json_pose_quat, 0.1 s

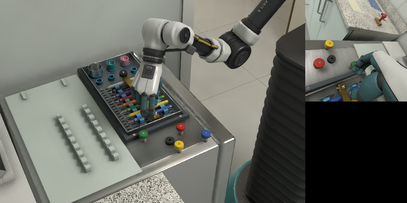R 562 -235 77, 0 -1 -100, 83 55 0, 37, tips 15 21 125, 24 73 125, 6 73 125, -9 40 66, -22 39 59. Base. Camera 1115 472 901, -46 -59 -67, -78 63 -1
{"arm": {"position": [0.562, -0.235, 0.077], "rotation": [0.002, 0.473, 0.881, -0.002], "gripper": 0.037, "thumb": [0.015, 0.021, 0.125], "index": [0.024, 0.073, 0.125], "middle": [0.006, 0.073, 0.125], "ring": [-0.009, 0.040, 0.066], "little": [-0.022, 0.039, 0.059]}, "base": [0.000, 0.000, 0.000]}

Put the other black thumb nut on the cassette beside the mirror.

{"arm": {"position": [0.566, -0.222, 0.077], "rotation": [0.002, 0.430, 0.903, 0.002], "thumb": [0.015, 0.020, 0.125], "little": [-0.021, 0.039, 0.059]}}
